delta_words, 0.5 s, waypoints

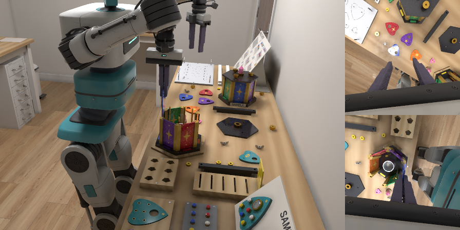R -16 464 1078, 0 100 0, -99 0 13, 3. L 128 396 1481, -1 100 0, 56 0 -83, 61. Base. Camera 683, 2 46 89, 100 -4 0

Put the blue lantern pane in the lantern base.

R down 60 close 3 B500500500
